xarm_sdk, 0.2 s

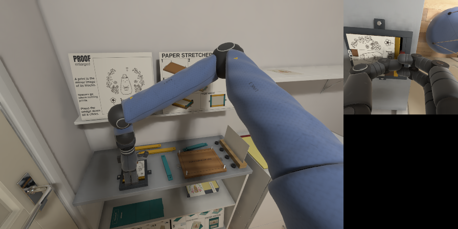R 627 35 47, 1 0 -100, -100 7 -1, 0, tips 0 -9 158, 15 3 157, -15 2 158. Base. Head -16 28. Camera 146 -27 641, 85 -24 -47, -27 -96 0
arm.set_servo_cartesian([627.1, 35.4, 46.6, -179.5, 0.3, -94.1])
arm.set_gripper_position(0)
arm.move_thumb(0.0, -9.0, 157.9)
arm.move_index(15.2, 2.7, 157.4)
arm.move_middle(-15.2, 1.5, 158.1)
base.move(0.0, 0.0, 0.0)
head.move(-15.5, 27.8)

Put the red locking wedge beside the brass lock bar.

arm.set_servo_cartesian([620.0, 36.2, 73.9, -179.5, 0.3, -94.1])
arm.set_gripper_position(162)
arm.move_thumb(0.0, -35.0, 172.8)
arm.move_index(15.2, 31.3, 172.6)
arm.move_middle(-15.2, 29.1, 173.4)
